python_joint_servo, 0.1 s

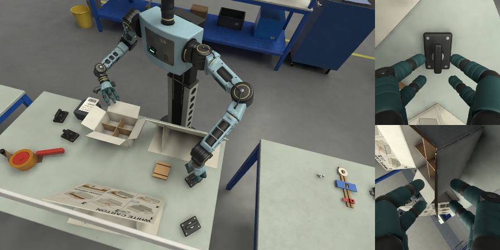R joints -22 35 -1 115 -90 56 -50, 385 -145 930, 34 83 -45, -52 -23 -82, 35, tips 19 -26 131, 19 26 131, -19 26 131, -19 -26 131. L joints 86 80 -117 87 -89 59 82, 407 499 890, 0 0 -100, 25 97 1, 34, tips 19 25 131, 19 -25 131, -19 -25 131, -19 25 131. Torso joints 794. Base. Camera 762 636 1835, -49 -31 -81, -62 78 8
right.servo_j([-0.382, 0.609, -0.026, 2.002, -1.567, 0.981, -0.868])
right.gripper.move(0.035)
right.move_thumb(0.019, -0.026, 0.131)
right.move_index(0.019, 0.026, 0.131)
right.move_middle(-0.019, 0.026, 0.131)
right.move_ring(-0.019, -0.026, 0.131)
left.servo_j([1.504, 1.398, -2.037, 1.521, -1.562, 1.036, 1.439])
left.gripper.move(0.034)
left.move_thumb(0.019, 0.025, 0.131)
left.move_index(0.019, -0.025, 0.131)
left.move_middle(-0.019, -0.025, 0.131)
left.move_ring(-0.019, 0.025, 0.131)
torso.move(0.794)
base.move(0.000, 0.000, 0.000)

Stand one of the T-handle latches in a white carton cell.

right.gripper.move(0.025)
right.move_thumb(0.019, -0.022, 0.132)
right.move_index(0.019, 0.020, 0.131)
right.move_middle(-0.019, 0.020, 0.131)
right.move_ring(-0.019, -0.020, 0.131)
left.move_middle(-0.019, -0.026, 0.131)
